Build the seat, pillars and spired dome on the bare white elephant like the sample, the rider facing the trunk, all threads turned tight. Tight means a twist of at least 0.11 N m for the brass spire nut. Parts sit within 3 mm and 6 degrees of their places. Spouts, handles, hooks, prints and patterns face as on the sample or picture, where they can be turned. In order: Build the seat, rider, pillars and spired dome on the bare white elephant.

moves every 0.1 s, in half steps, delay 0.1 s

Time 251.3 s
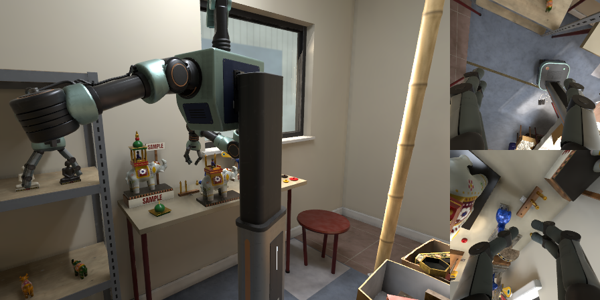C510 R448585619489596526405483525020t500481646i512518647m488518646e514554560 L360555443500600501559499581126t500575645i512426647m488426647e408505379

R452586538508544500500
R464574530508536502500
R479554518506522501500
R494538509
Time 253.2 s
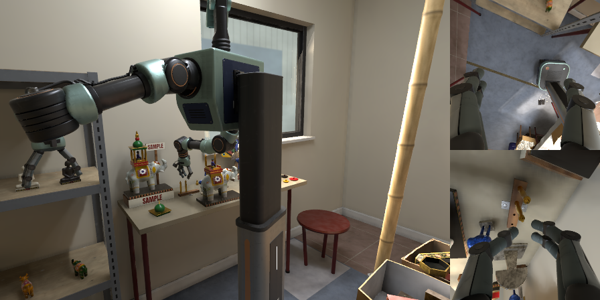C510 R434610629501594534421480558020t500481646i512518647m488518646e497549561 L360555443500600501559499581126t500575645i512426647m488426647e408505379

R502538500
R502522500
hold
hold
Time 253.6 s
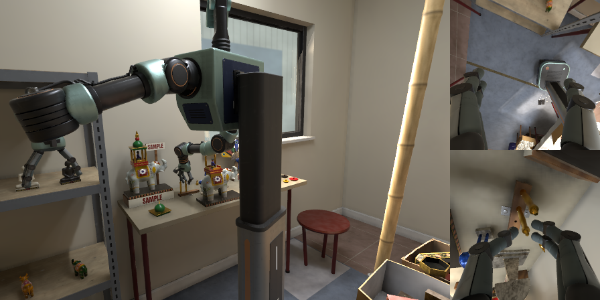C510 R435618629501594535421480558020t500481646i512518647m488518646e496548561 L360555443500600501559499581126t500575645i512426647m488426647e408505379

hold
R504502499t500505500i500496500m500497500
Rt500506500i500495500m500496500
Rt500506500i500495500m500496500
Rt500506500i500495500m500496500
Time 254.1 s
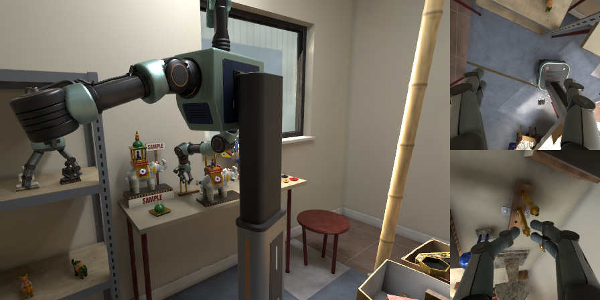C510 R435618629501594535421480558014t500484646i512516647m488516646e496548561 L360555443500600501559499581126t500575645i512426647m488426647e408505379

Rt500506500i500495500m500496500
Rt500506500i500495500m500496501
Rt500500499i500499499m500496500
Rm500495500
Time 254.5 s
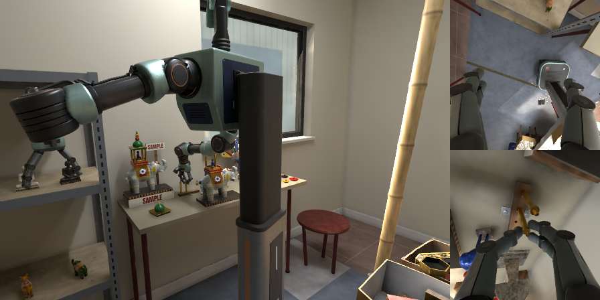C510 R435618629501594535421480558005t500490646i512512648m488511647e496548561 L360555443500600501559499581126t500575645i512426647m488426647e408505379

Rm500494500
Rt500502499i500498499m500500499
Rt500506498i500496499m500499498
hold
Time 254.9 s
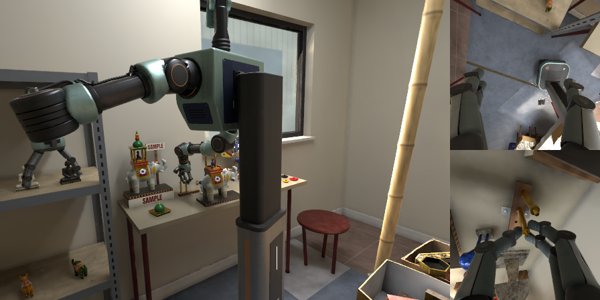C510 R435618629501594535421480558004t500488645i512512647m488506647e496548561 L360555443500600501559499581126t500575645i512426647m488426647e408505379

hold
Ri500495498
Rt500503499
hold
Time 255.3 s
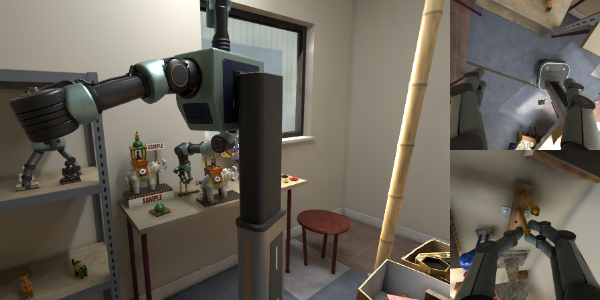C510 R435618629501594535421480558002t500491645i512513647m488506645e496548561 L360555443500600501559499581126t500575645i512426647m488426647e408505379

hold
R502490500
R502476500
R507460504498496500500
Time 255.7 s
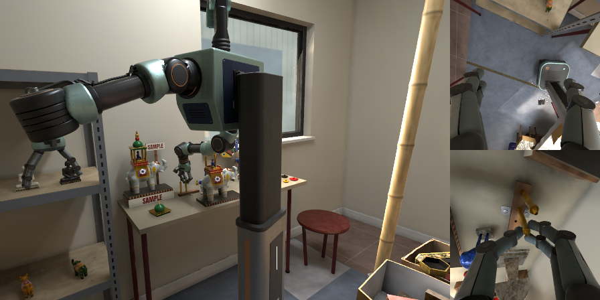C510 R435617629501594535421479558002t500490645i512512647m488506645e496548561 L360555443500600501559499581126t500575645i512426647m488426647e408505379

R517448506497492497500
R534428514493478494500
R549416520487464493500
R560404523486454490500
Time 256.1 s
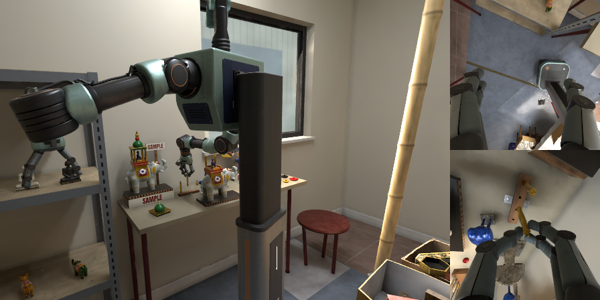C510 R439604631500595532415484549002t500490645i512512647m488506645e500549562 L359555443500600501559499581126t500575645i512426647m488426647e408505379

R561398521486448490500
R560396517487440493500
R559398512487436495500
R556410505489430495500
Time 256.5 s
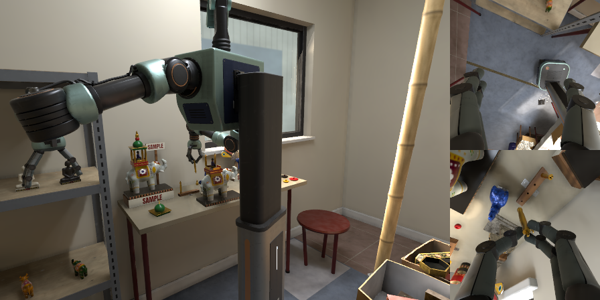C510 R450584634495597522401492515002t500490645i512512647m488506645e512548572 L360555443500600501559499581126t500575645i512426647m488426647e408505379

R551422502488428497500
R549436493490422498500
R546444487492420500500
R544450478492416500500
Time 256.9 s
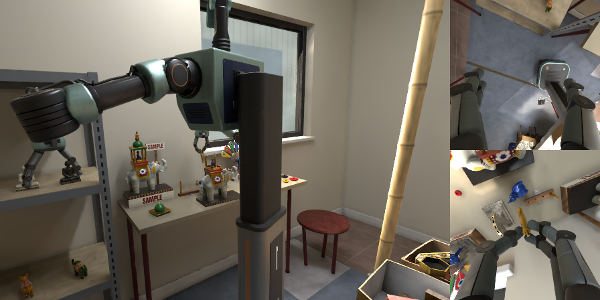C510 R460568634488599511407493464002t500490645i512512647m488506645e525542583 L360555443500600501559499581126t500575645i512426647m488426647e408505379

R542452473494418501500
R539450468493418502500
R538452462493418504500
R537452458493418504500
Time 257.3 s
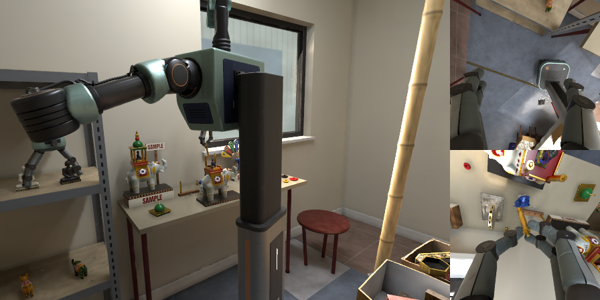C510 R468558628484599498443490419002t500490645i512512647m488506645e538534591 L360555443500600501559499581126t500575645i512426647m488426647e408505379

R537452451495416505500
R537456447492416506500
R538462445492418506500
R538476443490418506500
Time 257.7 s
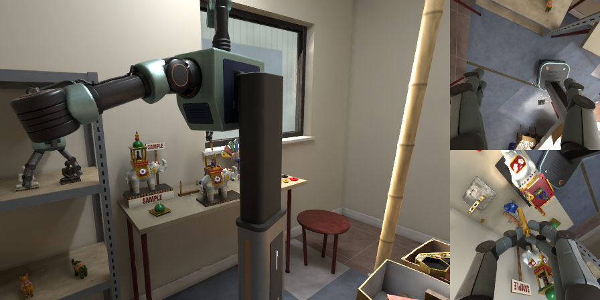C510 R475548618486598485498484401002t500490645i512512647m488506645e549525596 L360555443500600501559499581126t500575645i512426647m488426647e408505379

R539492442490420508500
R537510447490430508500
R534526453490440506500
R531554458490446506500
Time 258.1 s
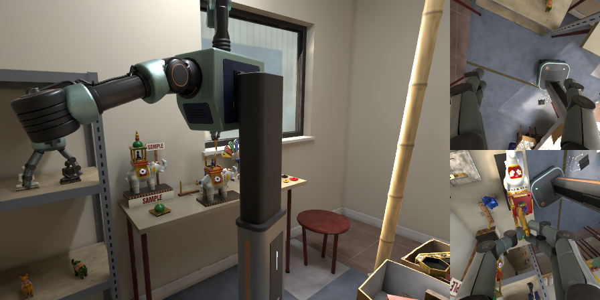C510 R483547606492596473549480415002t500490645i512512647m488506645e558517597 L360555443500600501559499581126t500575645i512426647m488426647e408505379

R530578460490450506500
R527586465491458504500
R522580470493466504500
R514562483495480503500
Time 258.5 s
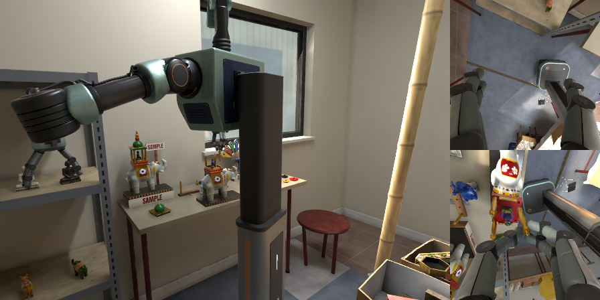C510 R488562598499594465575477437002t500490645i512512647m488506645e562521593 L360555443500600501559499581126t500575645i512426647m488426647e408505379

R508542492
R502520499
hold
hold
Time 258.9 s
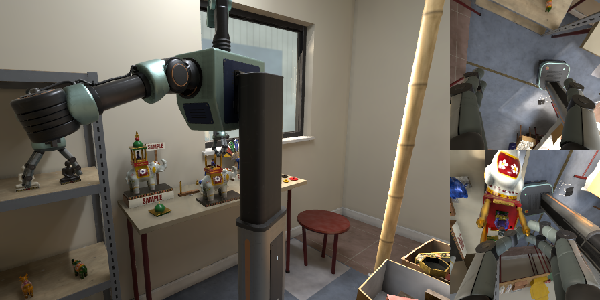C510 R489569597501593464578477442002t500490645i512512647m488506645e562527588 L360555443500600501559499581126t500575645i512426647m488426647e408505379

hold
hold
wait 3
R500500498
hold
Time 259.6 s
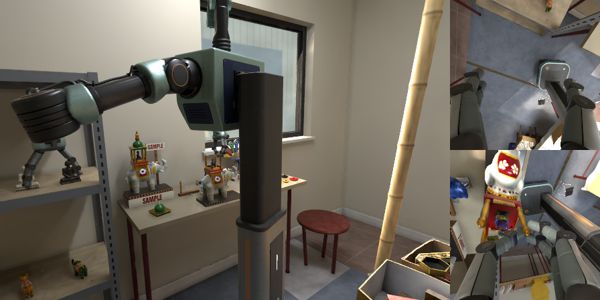C510 R489569597501593464578477442002t500490645i512512647m488506645e562527588 L360555443500600501559499581126t500575645i512426647m488426647e408505379

hold
R502502499
hold
hold
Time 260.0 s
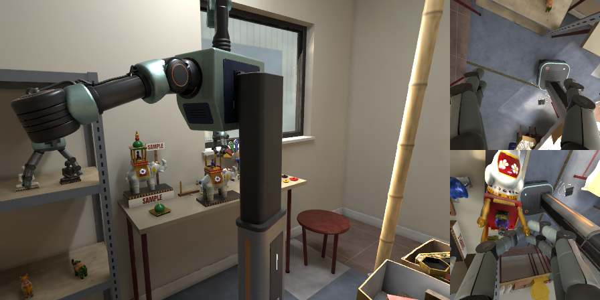C510 R489569597501593464578477442002t500490645i512512647m488506645e562527588 L360555443500600501559499581126t500575645i512426647m488426647e408505379

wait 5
R500502500
R498504500
R498506500
R498508500
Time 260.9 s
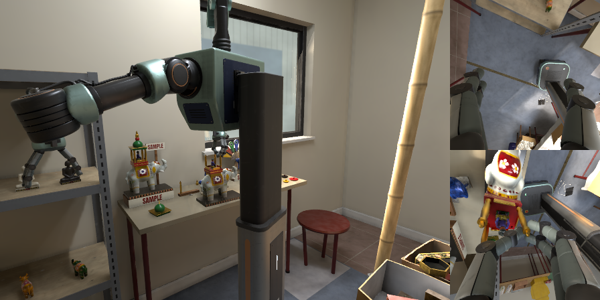C510 R489570597501593464578477442002t500490645i512512647m488506645e561528588 L360555443500600501559499581126t500575645i512426647m488426647e408505379

R500508500
R502510499
R505512497501500502500
R507512498501500504500
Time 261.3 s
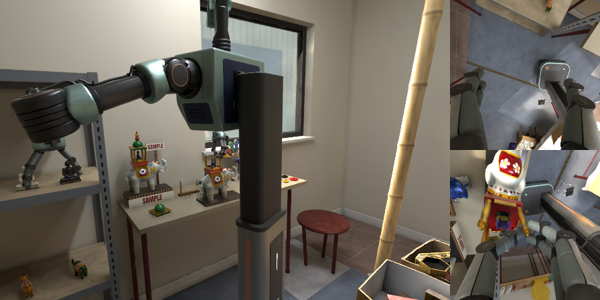C510 R489571597501593464578477442002t500490645i512512647m488506645e561530587 L360555443500600501559499581126t500575645i512426647m488426647e408505379

R507508498501500504500
hold
R500502498
hold
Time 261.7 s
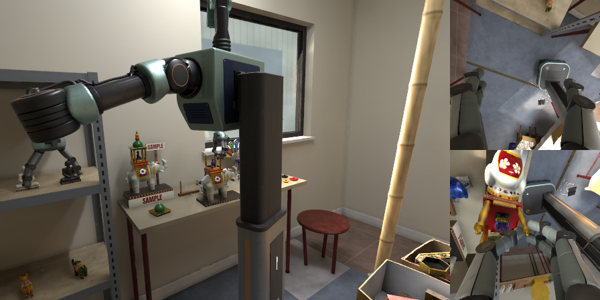C510 R489573597498593464579479442002t500490645i512512647m488506645e563527587 L360555443500600501559499581126t500575645i512426647m488426647e408505379

hold
Rt500502499
Rt500501500i500499500
Rt500499500i500501500m500501500
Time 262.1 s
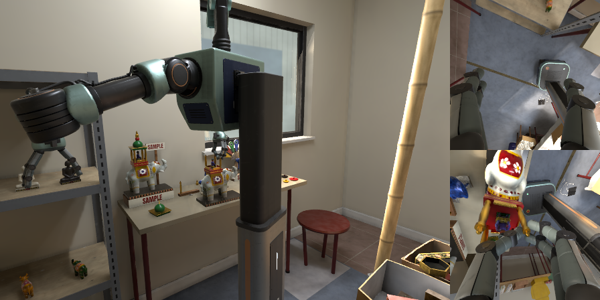C510 R489573597498593464579479442002t500490645i512512647m488506645e563528587 L360555443500600501559499581126t500575645i512426647m488426647e408505379

Rt500498500i500502500m500503500
Rt500497500i500503500m500504500
Rt500496500i500504500m500505500
Rt500495500i500503500m500505501
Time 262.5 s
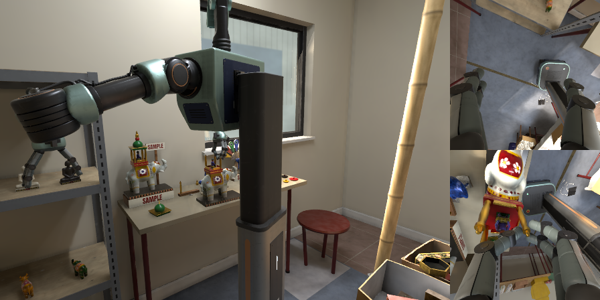C510 R489573597498593464579479442008t500487646i512515647m488509645e563528587 L360555443500600501559499581126t500575645i512426647m488426647e408505379

Ri500501500m500505501
Ri500499500m500504501
Rm500503501
hold
hold
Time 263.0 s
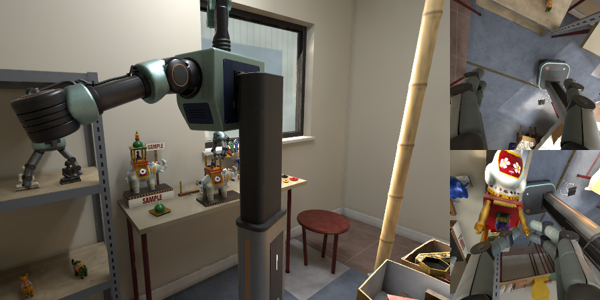C510 R489573597498593464579479442015t500483646i512516647m488515646e563528587 L360555443500600501559499581126t500575645i512426647m488426647e408505379

R502480500t500498500i500502500m500503500
R502458500
R491446510502508500500
R475452519504518501500
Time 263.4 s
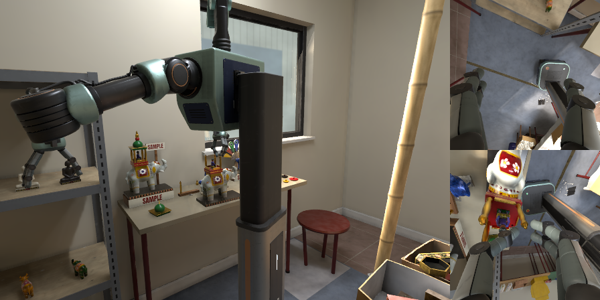C510 R489568597499593464579479442018t500482646i512517647m488517646e564525589 L360555443500600501559499581126t500575645i512426647m488426647e408505379

R450466537506536501500
R427484554507552504500
R410502565507564504500
R404516565506568501500
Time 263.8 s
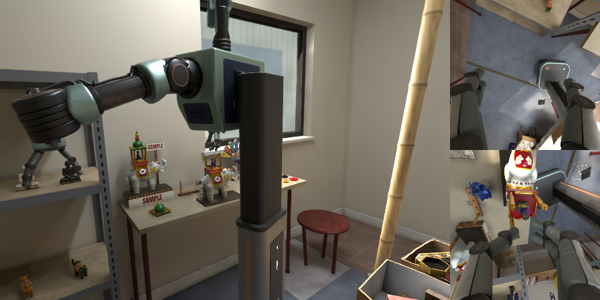C510 R479561604490595469564483425020t500481646i512518647m488518646e555528591 L360555443500600501559499581126t500575645i512426647m488426647e408506379

R406538557504566501500
R414562547501560502500
R419582538501554502500
R422590533501550502500
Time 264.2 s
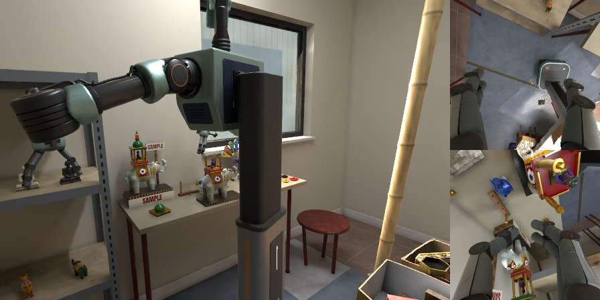C510 R457570617476595480520484403020t500481646i512518647m488518646e535539586 L360555443500600501559499581126t500575645i512426647m488426647e408505379

R422598526500546502500
R423598520498544501500
R422598516498542500500
R421598512498540500500
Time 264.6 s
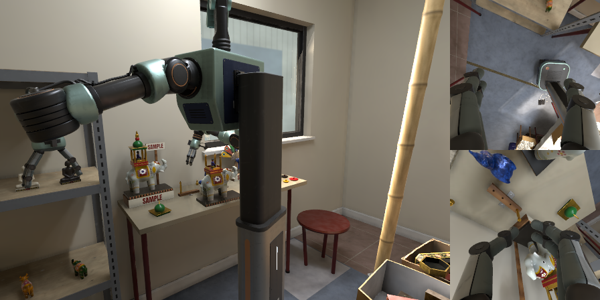C510 R441588623470594486488482402020t500481646i512518647m488518646e519545579 L360555443500600501559500581126t500575645i512426647m488426647e408505379

R429588505498534501500
R440578502498530501500
R465558500500518502500
R486540499502508500500
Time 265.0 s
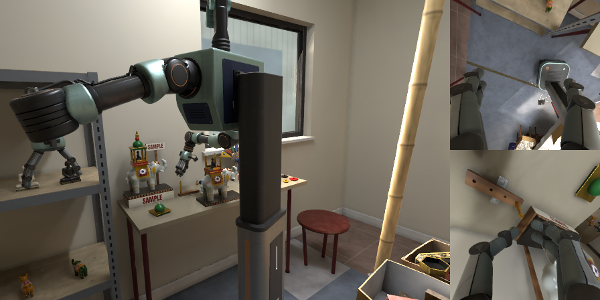C510 R426605624467594491466479408020t500481646i512518647m488518646e504544574 L359555443500600501559499581126t500575645i512426647m488426647e408505379

R500522500
hold
R504504501
hold
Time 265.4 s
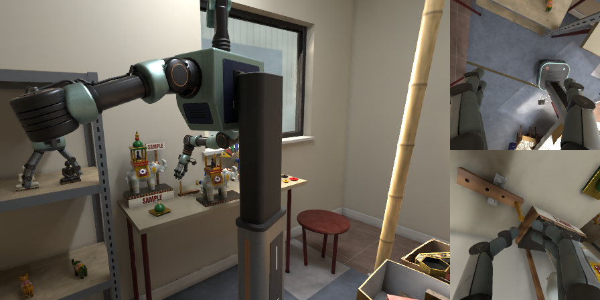C510 R425609624467594492465480409020t500481646i512518647m488518646e502544573 L360555443500600501559499581126t500575645i512426647m488426647e408505379

hold
hold
R504524501500500502500
R508546502
R506552499
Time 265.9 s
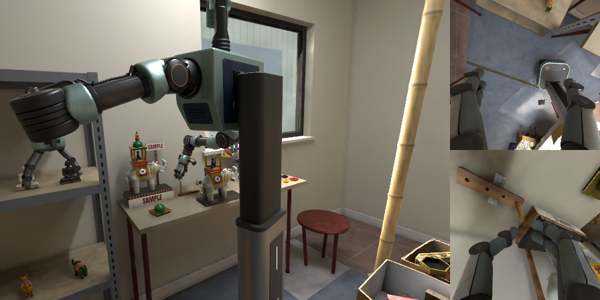C510 R425610624467594492465480409020t500481646i512518647m488518646e501544574 L360555443500600501559499581126t500575645i512426647m488426647e408505379

R502538500
R500520500
R502508500
hold
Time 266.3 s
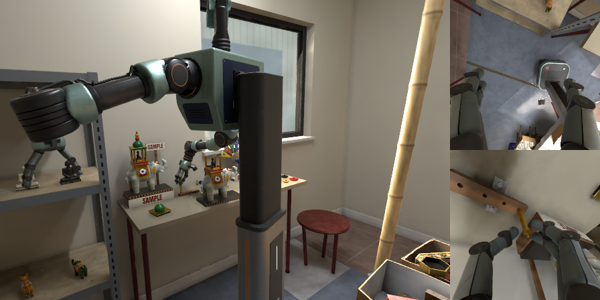C510 R426618624466594492465480409020t500481646i512518647m488518646e499542574 L360555443500600501559499581126t500575645i512426647m488426647e408505379

hold
hold
Rt500504500i500495500m500497501
Rt500505500i500494500m500496501
Rt500505500i500494500m500495500
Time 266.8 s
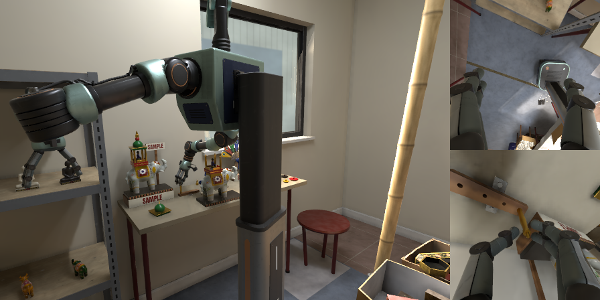C510 R426618624466594492465480409018t500482646i512517647m488518646e500543574 L360555443500600501559499581126t500575645i512426647m488426647e408505379

Rt500505500i500494500m500494500
Rt500505500i500494500m500494500
Rt500505500i500494500m500494500
Rt500500499i500499499m500494500
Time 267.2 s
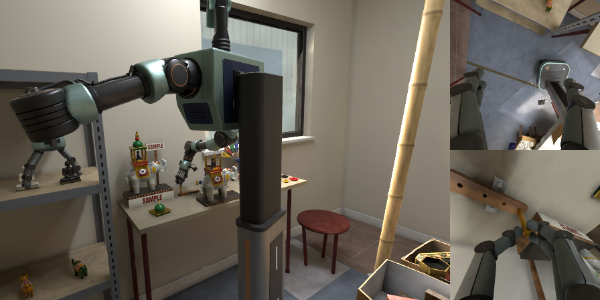C510 R426618624466594492465480409006t500488646i512511648m488510647e500543574 L360555443500600501559499581126t500575645i512426647m488426647e408505379

Rt500503499i500496498m500498499
Rt500506497i500493497m500497498
hold
Rm500499499
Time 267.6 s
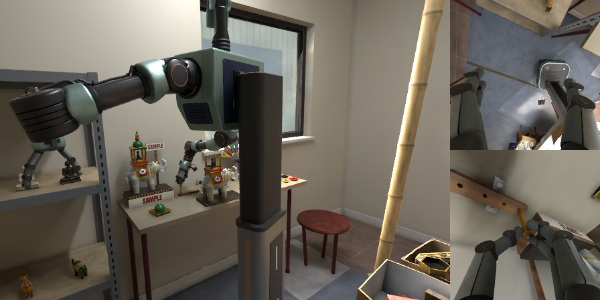C510 R426618624466594492465480409002t500489646i512511647m488506646e500543574 L360555443500600501559499581126t500575645i512426647m488426647e408505379

hold
hold
R502490500
R502476499
R507460498
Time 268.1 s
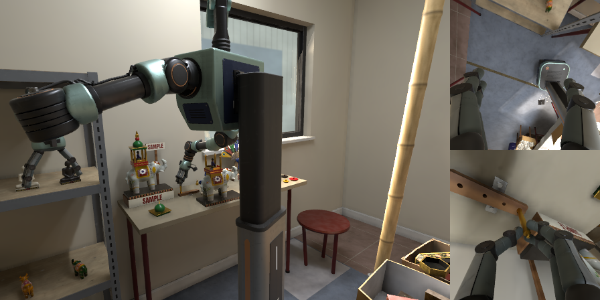C510 R426618624466594492465480409002t500489645i512511647m488505645e500543574 L360555443500600501559499581126t500575645i512426647m488426647e408505379

R512446493500498500500
R525428481500494500500
R538412470500492500500
R548404464499490498500
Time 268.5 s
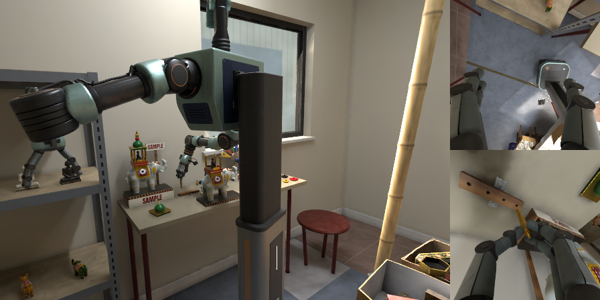C510 R428606622467594492466480408002t500489645i512511648m488505645e506546572 L360555443500600501559499581126t500575645i512426647m488426647e408505379

R551398461499488498500
R556406458499486498500
R561412451500484500500
R569422447498480500500
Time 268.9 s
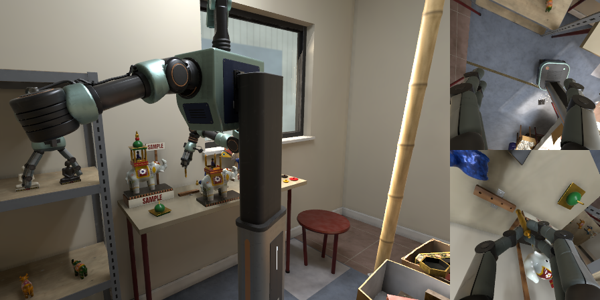C510 R438586614469594490473481406002t500489645i512511648m488505645e517549572 L360555443500600501559499581126t500575645i512426647m488426647e408505379

R576428442499478498500
R580434441499474498500
R582438442499472498500
R586448441496466499500
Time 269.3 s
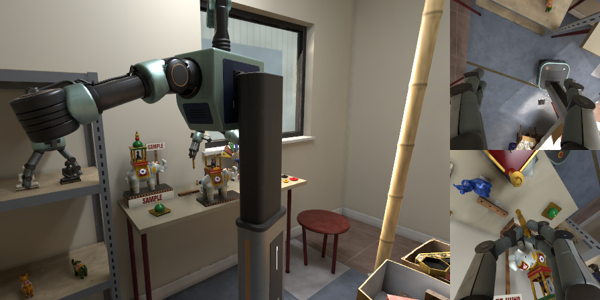C510 R452571603471595486487481403002t500489645i512511648m488505645e533548575 L360555443500600501559499581126t500575645i512426647m488426647e408505379

R588462441496460499500
R580482451494456501500
R568498465494454501500
R546516487493456502500
